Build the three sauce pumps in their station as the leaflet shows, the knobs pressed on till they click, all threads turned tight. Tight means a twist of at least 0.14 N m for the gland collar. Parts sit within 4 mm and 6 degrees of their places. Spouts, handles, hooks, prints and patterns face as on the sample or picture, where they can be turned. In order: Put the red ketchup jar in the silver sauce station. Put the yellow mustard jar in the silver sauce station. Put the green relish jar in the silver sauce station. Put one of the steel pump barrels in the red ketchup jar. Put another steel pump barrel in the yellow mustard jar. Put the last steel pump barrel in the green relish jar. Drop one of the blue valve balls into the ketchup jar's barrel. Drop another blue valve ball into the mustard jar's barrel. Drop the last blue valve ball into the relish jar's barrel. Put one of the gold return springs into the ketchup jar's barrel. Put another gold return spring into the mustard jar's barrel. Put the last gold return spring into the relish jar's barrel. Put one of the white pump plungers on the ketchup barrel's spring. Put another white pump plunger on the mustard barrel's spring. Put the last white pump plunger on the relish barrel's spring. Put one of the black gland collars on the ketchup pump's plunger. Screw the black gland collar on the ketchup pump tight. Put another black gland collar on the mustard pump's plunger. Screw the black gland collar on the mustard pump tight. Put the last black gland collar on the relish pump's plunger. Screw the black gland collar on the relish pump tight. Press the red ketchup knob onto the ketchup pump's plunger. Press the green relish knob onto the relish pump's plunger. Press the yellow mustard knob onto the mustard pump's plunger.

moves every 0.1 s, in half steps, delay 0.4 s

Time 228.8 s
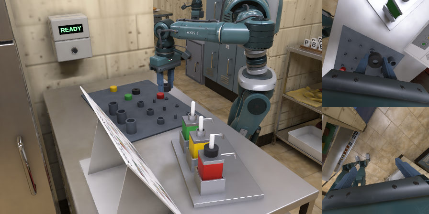C528 R553604701500600500525500597110e625542723 L504609490499600501429500429038e574554460

L540484401498470499500e544496504
L541496399500472500500
L541508399500474500500
L540516401498476499500
L537518406497478501500
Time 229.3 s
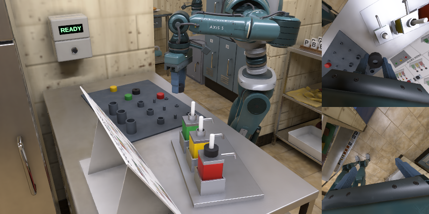C528 R553604701500600500525500597110e625542723 L515600464498600501454500411038e590552460

L531514426499484502500
L522510446500490500500
L511506472498494499500
hold
hold
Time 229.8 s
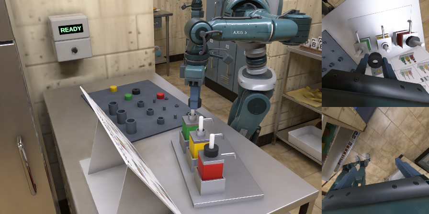C528 R553604701500600500525500597110e625542723 L526602438498600501476500403038e598551461

hold
L500512500
L500524500
L500530500
L500528500
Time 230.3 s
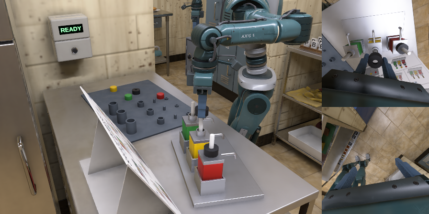C528 R553604701500600500525500597110e625542723 L529603431498600500482500402038e598551461

L500530500e504514500
L499530502e498510499
L499528502e500506500
L502524501
L500514500
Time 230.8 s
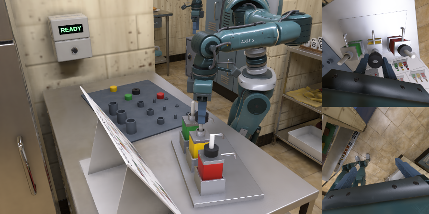C528 R553604701500600500525500597110e625542723 L529609431498600500482500402038e598552461

hold
hold
L500500500
hold
hold
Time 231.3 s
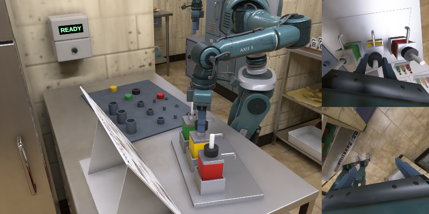C528 R553604701500600500525500597110e625542723 L529615431498600500482499402038e598553461

L498502499
L498506499
L500510500
L500512500
L500512500
L500512500
L500500500
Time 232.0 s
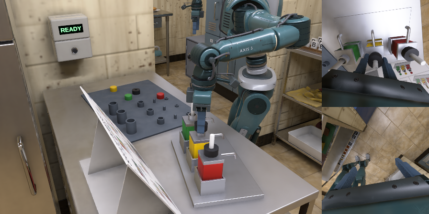C528 R553604701500600500525500597110e625542723 L528616431498600500482500402038e598554461

hold
hold
hold
hold
hold
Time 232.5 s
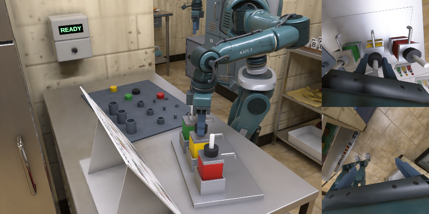C528 R553604701500600500525500597110e625542723 L528618431498600500482500402038e597554461

L500500500499504502500
L500502500499536502500
L500502500498572499500
L498504499498592499500
L498504499498596499500
L501504498498596499500
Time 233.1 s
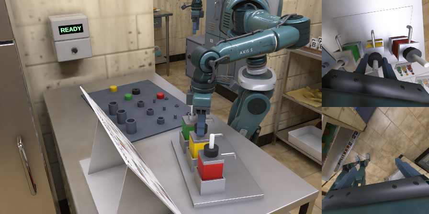C528 R553604701500600500525500597110e625542723 L528618431498600500478500403038e598554461

L501504498497598501500
L501504498499598502500
L500504500498596499500
L500504500498596499500
L500504500498598499500
